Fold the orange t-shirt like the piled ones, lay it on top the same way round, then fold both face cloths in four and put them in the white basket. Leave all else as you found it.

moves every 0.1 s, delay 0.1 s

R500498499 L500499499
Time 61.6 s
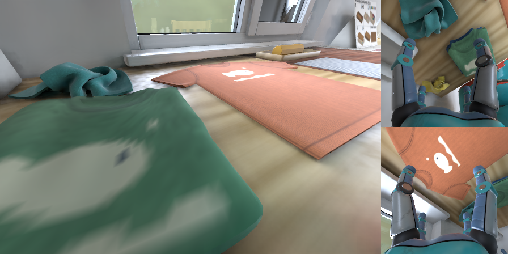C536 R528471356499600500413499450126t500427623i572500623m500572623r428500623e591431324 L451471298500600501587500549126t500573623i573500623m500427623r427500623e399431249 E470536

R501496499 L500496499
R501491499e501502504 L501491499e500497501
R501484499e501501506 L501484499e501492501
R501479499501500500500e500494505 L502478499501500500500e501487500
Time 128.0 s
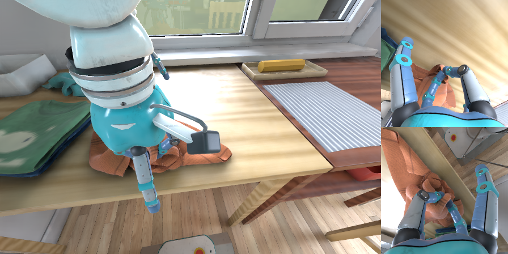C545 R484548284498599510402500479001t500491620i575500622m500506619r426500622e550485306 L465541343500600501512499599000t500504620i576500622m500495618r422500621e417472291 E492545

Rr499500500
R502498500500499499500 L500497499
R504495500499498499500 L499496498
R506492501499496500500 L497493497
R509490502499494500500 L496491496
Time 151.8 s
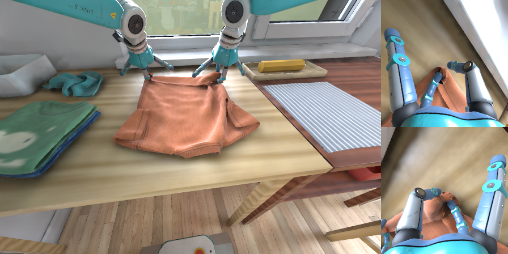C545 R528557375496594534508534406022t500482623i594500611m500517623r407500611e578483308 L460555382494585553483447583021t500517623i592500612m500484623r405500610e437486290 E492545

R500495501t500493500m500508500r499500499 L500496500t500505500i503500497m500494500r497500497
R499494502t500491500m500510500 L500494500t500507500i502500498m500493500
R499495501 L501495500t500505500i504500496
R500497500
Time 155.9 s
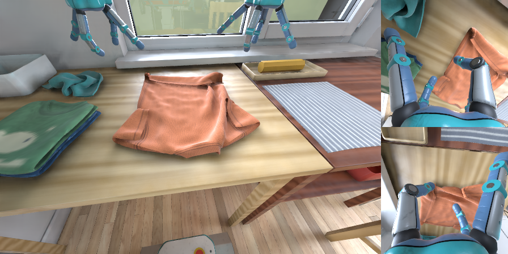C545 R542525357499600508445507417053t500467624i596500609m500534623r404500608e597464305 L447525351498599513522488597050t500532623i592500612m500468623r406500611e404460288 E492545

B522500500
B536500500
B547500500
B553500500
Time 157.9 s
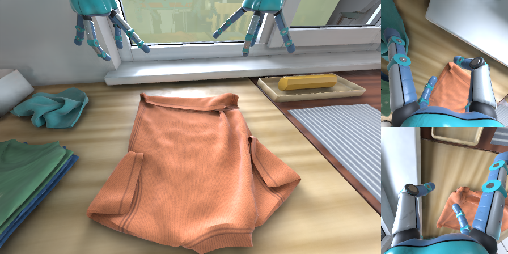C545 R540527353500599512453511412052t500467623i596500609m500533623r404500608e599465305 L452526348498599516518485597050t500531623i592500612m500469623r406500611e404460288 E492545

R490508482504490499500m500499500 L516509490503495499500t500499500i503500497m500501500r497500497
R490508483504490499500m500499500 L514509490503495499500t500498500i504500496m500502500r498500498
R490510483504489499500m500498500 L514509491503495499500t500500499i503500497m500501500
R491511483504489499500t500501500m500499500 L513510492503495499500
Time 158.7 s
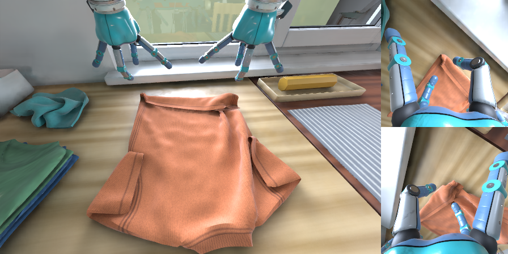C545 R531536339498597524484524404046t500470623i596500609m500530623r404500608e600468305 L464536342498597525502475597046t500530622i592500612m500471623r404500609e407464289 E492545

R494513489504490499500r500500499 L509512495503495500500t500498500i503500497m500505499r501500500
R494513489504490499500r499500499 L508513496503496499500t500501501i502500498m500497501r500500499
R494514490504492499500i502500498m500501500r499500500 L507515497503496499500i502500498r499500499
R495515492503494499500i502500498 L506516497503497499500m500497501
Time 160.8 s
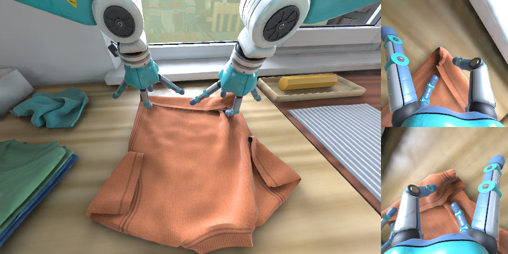C545 R525556331496594534511534407044t500471623i592500612m500529623r405500610e595479305 L471555339496594534489466593044t500529623i595500610m500471623r405500610e414477290 E492545

hold
L500499499
R500499499 L500500499
hold
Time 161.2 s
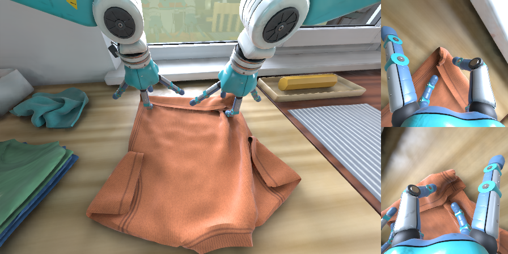C545 R525556331496594534511534407044t500471623i592500612m500529623r405500610e595479305 L471556339496594534489466593044t500529623i595500610m500471623r405500610e414477290 E492545

R500500499
L500499500
L500500500
R500499500
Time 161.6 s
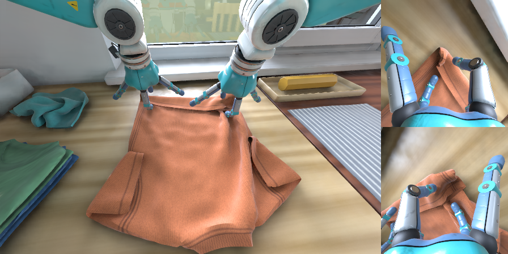C545 R525556331496594534511534407044t500471623i592500612m500529623r405500610e595480305 L470556340496594534489466593044t500529623i595500610m500471623r405500610e414477290 E492545

hold
R500499499
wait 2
R500500500 L500499499
R500501501 L500500500
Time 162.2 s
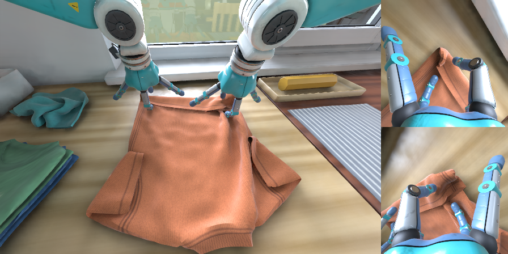C545 R525557331496594534511534407044t500471623i592500612m500529623r405500610e595480305 L470556340496594534489466593044t500529623i595500610m500471623r405500610e414477290 E492545

R500502502 L500502501
R501502502 L500502502
R500501504 L500501504
R499499506 L499500506
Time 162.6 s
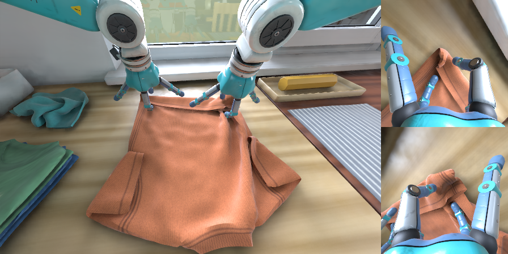C545 R525558332496594534511534407044t500471623i592500612m500529623r405500610e594480305 L470557340496594534489466593044t500529623i595500610m500472623r405500610e415478290 E492545

R499498508 L499499507m500499500
R499499508 L499499507
R499499507m500500501 L499499507
R499499507 L499499506
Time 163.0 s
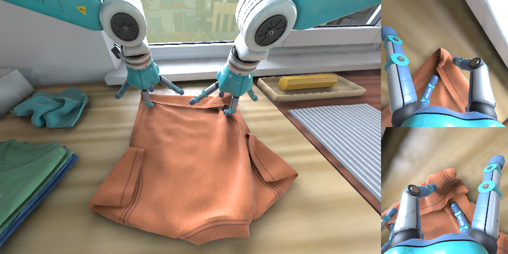C545 R525558336496594534511534407044t500471623i592500612m500529623r405500610e593480306 L470558343496594534489466593044t500529623i595500610m500472623r405500610e416479290 E492545

R499499507 L499499506m500498501
R499499507 L500499507
R499499506 L500499506
R499499505 L499500505
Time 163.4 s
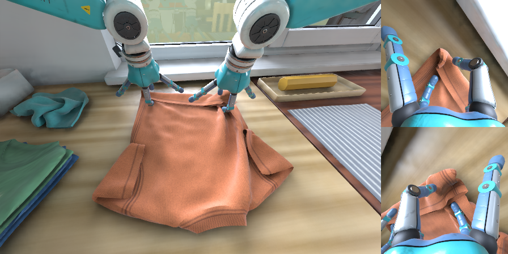C545 R525558339496594534511534407044t500471623i592500612m500529623r405500610e592480306 L470557346496594534489466593044t500529623i595500610m500472623r405500609e417479290 E492545

R500499504 L499500504
R500499503
L500499501501499500500
hold
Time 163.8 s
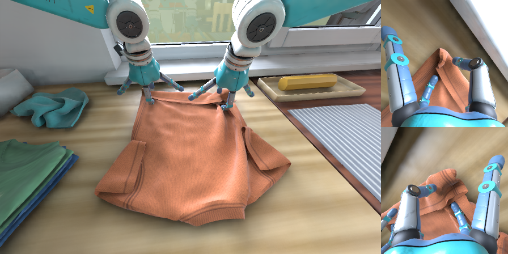C545 R525558341496594534511534407044t500471623i592500612m500529623r405500610e592480306 L470558348496594534489466594044t500529623i595500610m500472623r405500609e418479290 E492545

Lm500498501
hold
Lm500497501
R500494498m500501500 L500495498
R501489495t500499500m500502500 L500490496t500501500m500496501
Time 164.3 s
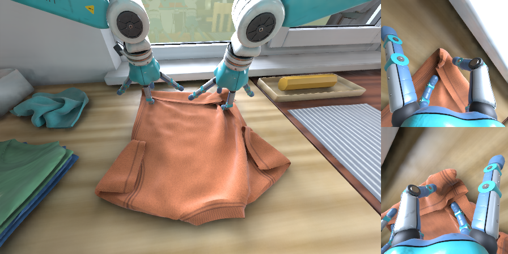C545 R525558341496594534511534407044t500471623i592500612m500529623r405500610e592480306 L470557348496594534488466593045t500529623i595500610m500471623r405500609e418479290 E492545

R501483493 L500485493m500497500
R501480491t500498500m500502500 L501482490t500502500
R502481488499500500500 L502484486498500499500t500502500m500500499
R503485485497500499500t500497500m500502500 L503488483496500499500t500503500m500499500
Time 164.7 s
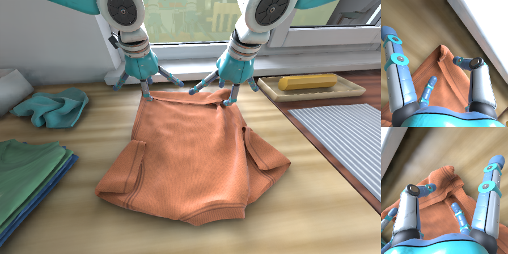C545 R525551338496594534511534407047t500470623i592500612m500531624r405500610e594477306 L470551345496594534488466593049t500530623i595500610m500468624r405500609e416476290 E492545

R504489484496500499500 L504491479495500500500m500499500
R505491483494500499500t500497500m500503500 L506493476494500500500t500503500m500498500
R507492483494500499500 L507494473494500499500
R508492483494500499500t500498500m500503500 L508495471494500499500t500502500m500497500
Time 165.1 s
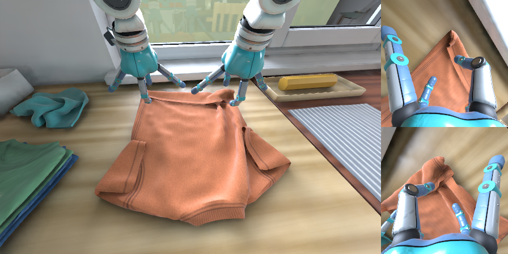C545 R527547331497596527511527404053t500466623i592500612m500533624r405500610e596473306 L472548335497596527488473596054t500534623i595500610m500467623r405500609e413473290 E492545

R509493483494500499500 L508495470494500499500
R510494482493500499500t500497500m500503500 L509496469493500499500t500502500m500497500e499495500
R509496481493500499500 L509496469493500499500t500502500
R509497480494500499500t500497500m500503500 L510497469494501499500t500503500m500497500
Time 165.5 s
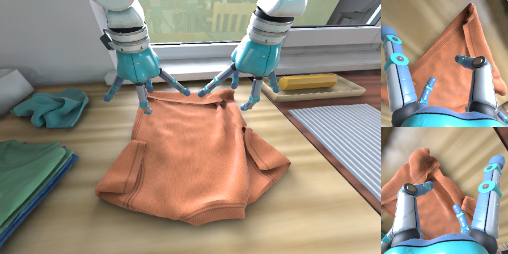C545 R531545323498598518512518402058t500464623i592500612m500536624r405500610e600471304 L475547322498598517488482598059t500536623i595500610m500464623r405500609e412472290 E492545

R509498479494500499500 L509498469494500499500t500502500m500498500
R508498477495500499500 L509499470494500499500m500498500
R509501474495500499500 L509500469495500500500t500501500
R509504471495500499500t500499500m500501500 L508503467496500500500t500501500
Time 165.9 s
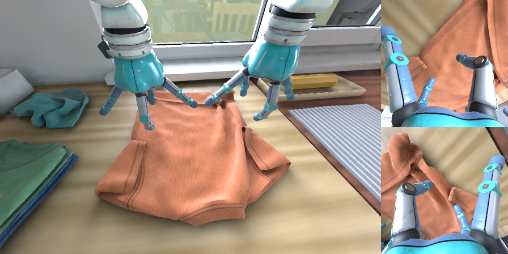C545 R534544314499600510512510401062t500462623i592500612m500538624r405500610e603471303 L479547309499600509488491599063t500538623i595500610m500462623r405500609e412472290 E492545

R509506470496500500500 L508505467496500499500t500501500m500499500
R508508471496500500500t500499500m500502500 L507507469496500499500t500501500m500499500
R506511477496500500500 L506509475496500500500t500501500
R503513484496500499500 L505510482496500500500m500499500
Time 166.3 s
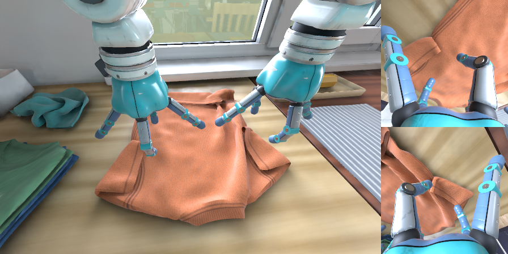C545 R538548301499600503512503401064t500461623i592500612m500539624r405500610e607473301 L482550295500600503488497599065t500539623i595500609m500461623r405500609e413475290 E492545

R502515490 L502513490
R501516495 L500515495
R500515498 L501514497
R500512499 L501510498
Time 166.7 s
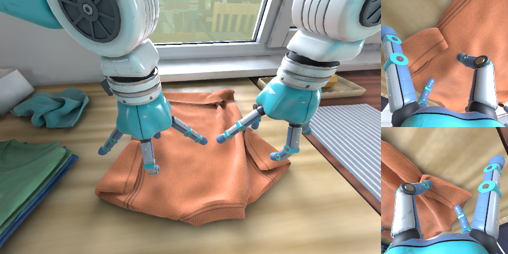C545 R538556298500600501512501401065t500461623i592500612m500540624r405500610e607478300 L483556292500600500488500599066t500539623i595500609m500461623r405500609e414480290 E492545

R500507499 L500505499
hold
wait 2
L500499500
R500499499 L500500500
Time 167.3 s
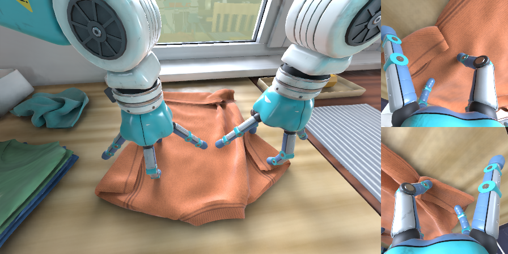C545 R538558298500600501512501401065t500461623i592500612m500540624r405500610e606480300 L483559291500600500488500599066t500539623i595500609m500461623r405500609e415482289 E492545

R500500499 L500501499
hold
R500500500 L500500499
R500500500 L500501499
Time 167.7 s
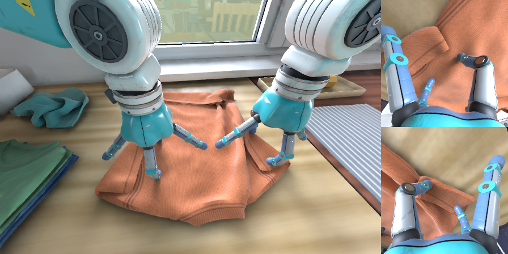C545 R538559298500600501512501401065t500461623i592500612m500540624r405500610e606480300 L483559291500600500488500599066t500539623i595500609m500461623r405500609e415482289 E492545

R500501499
L500500500
R500500499 L500500500
R500500500 L500500499
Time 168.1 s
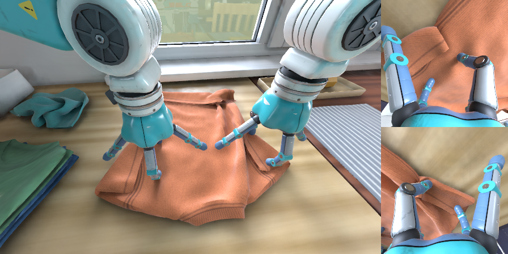C545 R538559298500600501512501401065t500461623i592500612m500540624r405500610e606481300 L483560292500600500488500599066t500539623i595500609m500460623r405500609e415482289 E492545

R500501500
L500501499t500501500
R500500499
Rt500499500
Lm500499500
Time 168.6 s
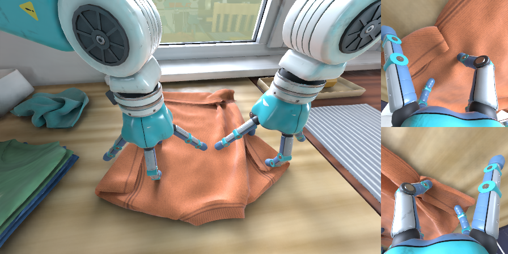C545 R538560298500600501512501401065t500461623i592500612m500540623r405500610e606481300 L483560291500600500488500599066t500540623i595500609m500461623r405500609e415483289 E492545

hold
Rm500500499
hold
L500500499
Lm500499501
R500500500t500500499
R501500499 L498500499
R501500497m500500501 L496500497
R501499496 L494500495
R500499495 L493500494
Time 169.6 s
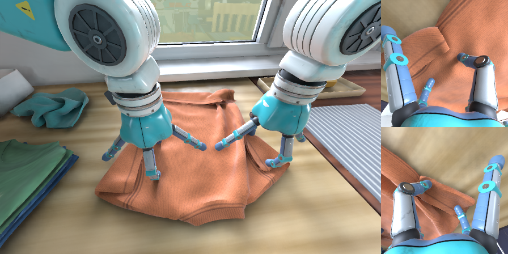C545 R538560297500600501512501401065t500460622i592500612m500539622r405500610e606482300 L483560291500600500488500599066t500540623i595500609m500461623r405500609e414482289 E492545

R500500495t500500501 L493500494
R501500496 L493500494
R501500496m500502501 L493500495
R501500496 L493500495
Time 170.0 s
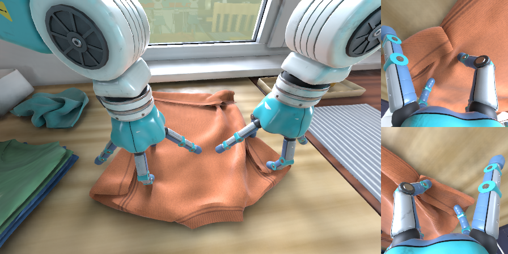C545 R538560296500600501512501401065t500460623i592500612m500538623r405500610e606482300 L480560289500600501488500599066t500540623i595500609m500461623r405500609e412482288 E492545

R501500495t500501500m500503500 L493500495m500498500
R501500495m500504500 L493500494
R501500496 L492500494
R501500496 L492500494
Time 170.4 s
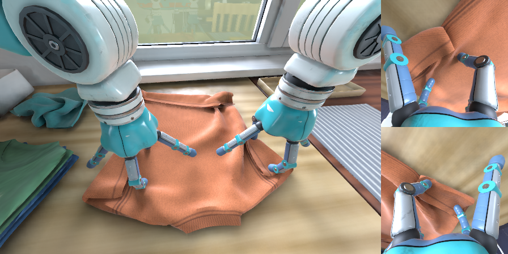C545 R539560294500600501512501401065t500460623i592500612m500539623r405500610e606482300 L477560287500600501488499599066t500540623i595500609m500461623r405500609e409482288 E492545

R500500494t500501500m500503501 L494500493
R499500492 L495500492m500498501
R498500491 L496500491t500499500
R497500490 L496500490
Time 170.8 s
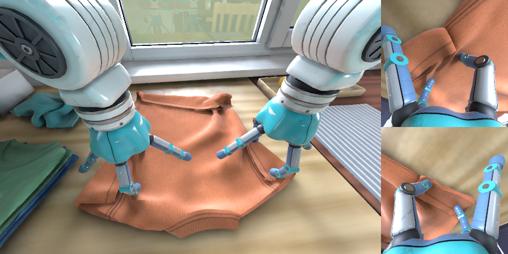C545 R538560292500600501512501401066t500460623i592500612m500540623r405500610e606483300 L475560285500600501488499599067t500540623i595500609m500460623r405500609e407482287 E492545

R497500490 L496501489499500500500
R497500490 L496500489
R497500491 L496500490
R498500491 L496500490
